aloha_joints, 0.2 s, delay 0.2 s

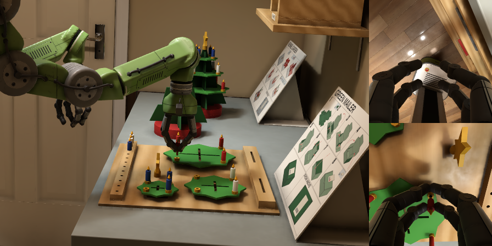R joints -2 15 48 45 127 138 -19, 594 -180 76, 0 0 -100, -85 53 0, 0, tips 18 -7 146, 18 6 146, -18 12 147, -18 -12 147. L joints 0 -30 77 65 122 145 -128, 440 201 63, -1 1 -100, 35 -94 -1, 26, tips 18 21 146, 18 -21 147, -18 -21 147, -18 21 147. Torso joints 687. Base. Camera -269 -1545 578, 52 81 -26, 85 -53 6
[0.004, -0.531, 1.338, 1.136, 2.121, 2.537, -2.236, 0.21, 0.018, 0.021, 0.146, 0.018, -0.021, 0.147, -0.018, -0.021, 0.147, -0.018, 0.021, 0.147, -0.034, 0.269, 0.836, 0.782, 2.222, 2.416, -0.326, 0.00, 0.018, -0.007, 0.146, 0.018, 0.006, 0.146, -0.018, 0.012, 0.147, -0.018, -0.012, 0.147, 0.687, 0.000, 0.000, 0.000]

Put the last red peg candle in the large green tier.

[0.003, -0.531, 1.338, 1.136, 2.121, 2.537, -2.236, 0.21, 0.018, 0.021, 0.146, 0.018, -0.021, 0.147, -0.018, -0.021, 0.147, -0.018, 0.021, 0.147, -0.039, 0.279, 0.792, 0.788, 2.244, 2.375, -0.294, 0.00, 0.018, -0.005, 0.145, 0.018, 0.003, 0.144, -0.018, 0.005, 0.144, -0.018, -0.005, 0.144, 0.687, 0.000, 0.000, 0.000]
